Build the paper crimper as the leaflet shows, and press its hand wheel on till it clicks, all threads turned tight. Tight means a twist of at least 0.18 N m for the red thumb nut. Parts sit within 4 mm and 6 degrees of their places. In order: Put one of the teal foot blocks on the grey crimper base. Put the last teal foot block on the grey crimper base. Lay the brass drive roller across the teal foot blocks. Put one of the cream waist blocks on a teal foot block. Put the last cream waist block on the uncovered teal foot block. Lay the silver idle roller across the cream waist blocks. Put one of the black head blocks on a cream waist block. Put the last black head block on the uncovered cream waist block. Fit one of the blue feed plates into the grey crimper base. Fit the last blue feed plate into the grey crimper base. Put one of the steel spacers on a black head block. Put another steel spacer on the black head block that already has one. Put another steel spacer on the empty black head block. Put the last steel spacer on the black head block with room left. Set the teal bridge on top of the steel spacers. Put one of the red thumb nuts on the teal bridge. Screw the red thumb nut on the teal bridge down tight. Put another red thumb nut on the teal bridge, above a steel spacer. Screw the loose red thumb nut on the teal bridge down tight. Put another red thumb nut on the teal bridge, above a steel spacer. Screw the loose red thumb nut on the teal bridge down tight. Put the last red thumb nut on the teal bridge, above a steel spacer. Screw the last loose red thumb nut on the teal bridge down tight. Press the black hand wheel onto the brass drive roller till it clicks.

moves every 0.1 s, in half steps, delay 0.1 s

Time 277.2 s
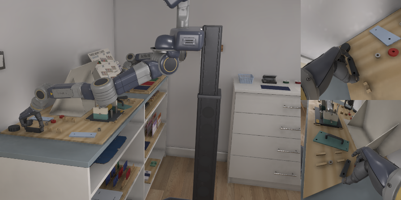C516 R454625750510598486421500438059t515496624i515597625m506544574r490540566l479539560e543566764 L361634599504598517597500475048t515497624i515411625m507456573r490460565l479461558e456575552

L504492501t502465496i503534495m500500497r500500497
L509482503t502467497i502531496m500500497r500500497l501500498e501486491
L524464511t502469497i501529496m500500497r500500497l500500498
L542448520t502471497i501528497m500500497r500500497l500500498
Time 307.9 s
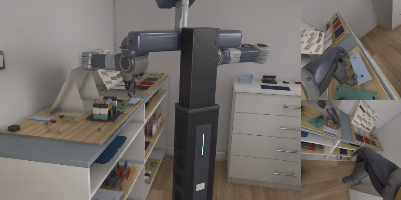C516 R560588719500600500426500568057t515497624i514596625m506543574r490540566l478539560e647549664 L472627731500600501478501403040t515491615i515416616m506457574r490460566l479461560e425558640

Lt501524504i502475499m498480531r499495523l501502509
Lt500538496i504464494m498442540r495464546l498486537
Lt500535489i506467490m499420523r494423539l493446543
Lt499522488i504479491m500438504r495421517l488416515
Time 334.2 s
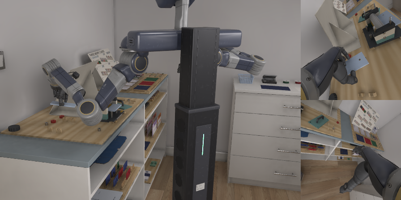C516 R560588719500600499426501567096t515475615i521619616m504619617r487620613l472616593e644565670 L396610623499600500505500400028t517482607i517423608m506455563r490457556l478458551e441600553

L616464531499476498500e522522510
L616462531502478499500e507512510
L614464532499478498500
L607464540499478498500t499490498i501512496m500500499e449474518
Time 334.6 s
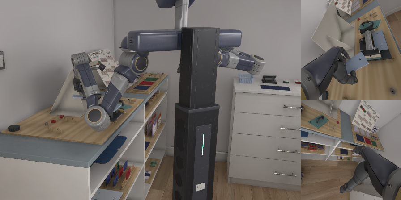C516 R560588719500600499426501567096t515475615i521619616m504619617r487620613l472616593e644565670 L422602630499600500523500403028t517482607i517423608m506455563r490457556l478458551e447606555

L591464551501478497500e411446532
L566462570501478497500e373404556
L542462589499476498500e358362588
L526460605501476497500e380338613
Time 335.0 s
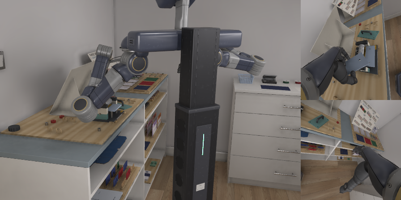C516 R560588719500600499426501567096t515475615i521619616m504619617r487620613l472616593e644565670 L441594641499600500539500408029t516483608i516424608m506455562r490457556l478458551e428593563

L518460614502476499500e416344627
L515458617502476499500e455372638
L513456617502476499500e488410642
Re500502500 L513458617502476499500e508416627
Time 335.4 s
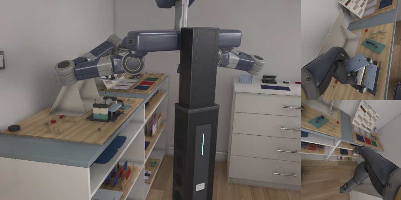C516 R559588719500600499426501567096t515475615i521619616m504619617r487620613l472616593e644565670 L446585666500600499555499416029t516483608i516424608m506455562r490457556l478458551e408561591

L513460615502476499500e524418618
L512458613502476499500e534438609
L512462613502476499500e546458607
L512472607502478499500e551474597
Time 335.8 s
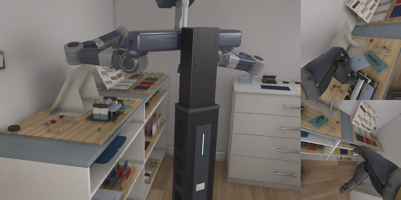C516 R560588719500600499426501567096t515475615i521619616m504619617r487620613l472616593e644565669 L448577689500600499567499426029t516483608i516424608m506455562r490457556l478458551e413544619

L515490596502478499500e554486586
L521524575502478499500e550504573
L527556552503478501500e544522560
L532584536501478502500e538536549
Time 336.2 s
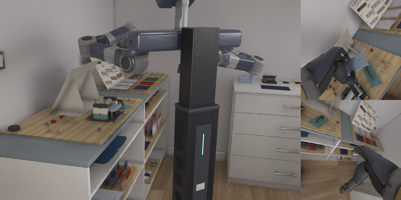C516 R560588720500600499426501567096t515475615i521619616m504619617r487620613l472616593e644565669 L453575714501600500580499440029t516483608i516424608m506455562r490457556l478458551e425540638

L534598527500480500500
L535600525502480499500
L537600524502480499500
L537600526500480500500e554552540
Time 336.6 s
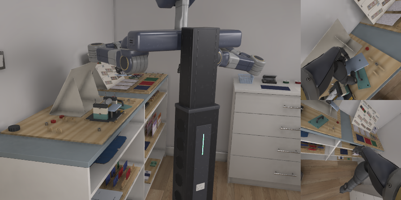C516 R560588719500600499426501567096t515475615i521619616m504619617r487620613l472616593e644565669 L461595722500600500589500454029t516483608i516424608m506455562r490457556l478458551e434549649

L537600526500478500500e560544538
L537596524502480499500
L534586521502482499500
L520552511
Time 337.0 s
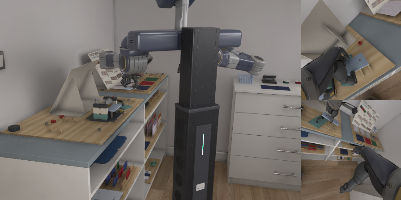C516 R560588720500600499426501567096t515475615i521619616m504619617r487620613l472616593e644565669 L469617728500600500595500468029t516483608i516424608m506455562r490457556l478458551e447560657

L504516501501496502500
hold
hold
hold
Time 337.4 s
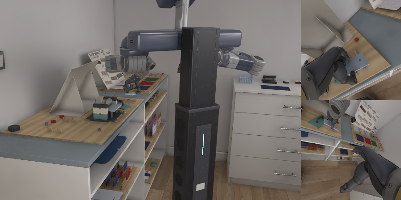C516 R560588719500600499426501567096t515475615i521619616m504619617r487620613l472616593e644565669 L472624730500600500596500473029t516483608i516424608m506455562r490457556l478458551e452564659

hold
L499498496
L497498497
hold
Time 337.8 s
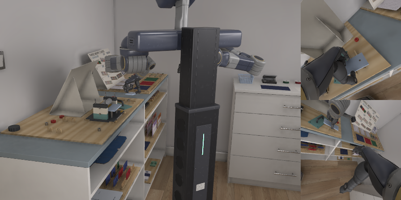C516 R560588720500600499426501567096t515475615i521619616m504619617r487620613l472616593e644565669 L472624730500600500596500473029t516483608i516424608m506455562r490457556l478458551e452564659

hold
hold
L509522503500496500500
L518544509500490500500
L515538508
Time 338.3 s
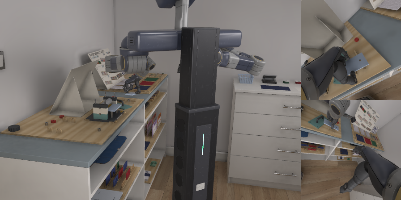C516 R560588719500600499426501567096t515475615i521619616m504619617r487620613l472616593e644565669 L471624730500600500596500473029t516483608i516424608m506455562r490457556l478458551e453565659

L508518504502496499500
L502506499
hold
hold
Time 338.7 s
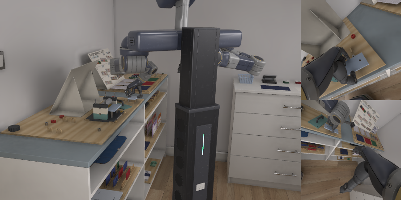C516 R560588720500600499426501567096t515475615i521619616m504619617r487620613l472616593e644565669 L475631732500600500598500478029t516483608i516424608m506455562r490457556l478458551e458568661

hold
hold
L499504496509500495500e484498495
L498508494517502493500
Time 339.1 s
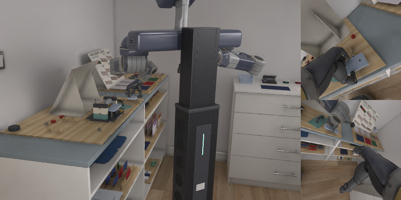C516 R560588720500600499426501567096t515475615i521619616m504619617r487620613l472616593e644565669 L475632732501600502598500478029t516483608i516424608m506455562r490457556l478458551e458568661

L498508492520502492500
L500510494515502493500
L501510496505500496500
L501510497
